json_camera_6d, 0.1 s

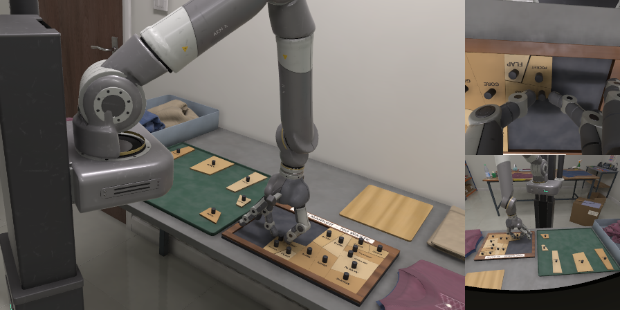R 131 207 1239, -9 91 41, -79 -32 52, 19, tips 0 -23 175, 30 106 172, 0 20 178, -30 97 175. Base. Camera 713, 8 -91 -40
{"arm": {"position": [0.131, 0.207, 1.239], "rotation": [-0.602, 0.278, -0.748, -0.793, -0.319, 0.520], "gripper": 0.019, "thumb": [0.000, -0.023, 0.175], "index": [0.030, 0.106, 0.172], "middle": [0.000, 0.020, 0.178], "ring": [-0.030, 0.097, 0.175]}, "base": [0.000, 0.000, 0.000]}

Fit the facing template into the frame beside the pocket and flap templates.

{"arm": {"position": [0.131, 0.206, 1.238], "rotation": [-0.602, 0.278, -0.748, -0.793, -0.319, 0.520], "gripper": 0.021, "thumb": [0.000, -0.024, 0.175], "index": [0.030, 0.106, 0.172], "middle": [0.000, 0.019, 0.178], "ring": [-0.030, 0.098, 0.175]}, "base": [0.000, 0.000, 0.000]}
